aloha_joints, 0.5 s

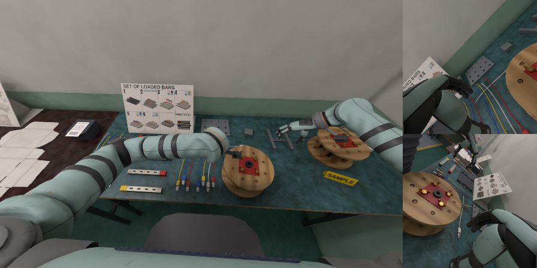R joints 31 69 -26 89 129 -85 -32, 456 -353 208, 0 1 -100, 36 93 1, 60, tips 13 3 105, 20 76 105, 5 76 105. L joints 57 19 -62 117 79 -141 143, 378 -25 209, -1 -3 -100, -100 -5 1, 60, tips 13 -3 104, 20 -75 105, 6 -76 105. Torso joints 385. Base. Head 3 49. Camera 80 1 663, 65 4 -76, 5 -100 0
[0.994, 0.330, -1.090, 2.035, 1.373, -2.457, 2.488, 0.75, 0.013, -0.003, 0.104, 0.020, -0.075, 0.105, 0.006, -0.076, 0.105, 0.550, 1.202, -0.457, 1.546, 2.243, -1.477, -0.554, 0.74, 0.013, 0.003, 0.105, 0.020, 0.076, 0.105, 0.005, 0.076, 0.105, 0.385, 0.000, 0.000, 0.000, 0.052, 0.848]

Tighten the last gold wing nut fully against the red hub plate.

[1.002, 0.319, -1.113, 2.005, 1.400, -2.492, 2.510, 0.75, 0.013, -0.003, 0.104, 0.020, -0.076, 0.105, 0.005, -0.076, 0.105, 0.548, 1.199, -0.459, 1.549, 2.233, -1.471, -0.553, 0.74, 0.013, 0.004, 0.105, 0.020, 0.075, 0.106, 0.005, 0.075, 0.105, 0.385, 0.000, 0.000, 0.000, 0.051, 0.848]
